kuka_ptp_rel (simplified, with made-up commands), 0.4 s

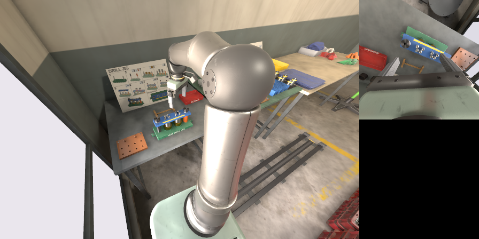R joints 20 10 14 97 -2 73 139, 491 -66 215, 0 0 -100, -58 82 0, 109. Torso joints 407. Base. Head -22 46. Camera 7 120 599, 64 -26 -72, -37 -93 0

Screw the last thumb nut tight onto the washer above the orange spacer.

PTP_REL {A1 -2.50, A2 -1.96, A3 1.32, A4 -2.76, A5 0.27, A6 4.59, A7 2.58}
GRIP(110.0)
